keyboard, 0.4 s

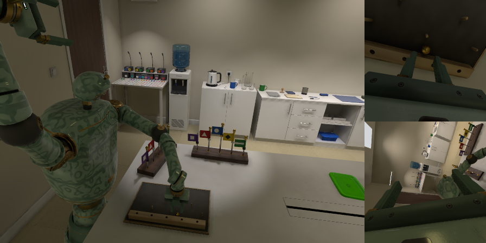R -343 7 684, 43 21 88, 38 84 -39, 110. L 1 830 821, 1 100 9, 99 0 -12, 37. Base. Camera 901, 1 40 92, 100 -3 0

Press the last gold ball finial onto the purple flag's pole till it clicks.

L> f26 w4
